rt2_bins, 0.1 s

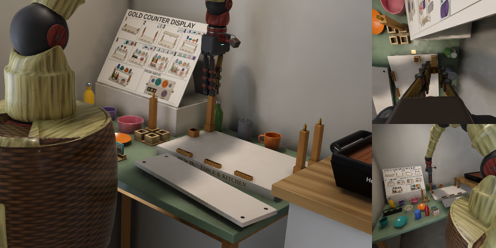R 714 -137 146, 0 0 -100, 96 -28 0, 19. Base. Camera -961 -854 635, 85 41 -32, 45 -89 5

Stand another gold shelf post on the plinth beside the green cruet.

0 128 128 124 128 128 128 237 128 128 128
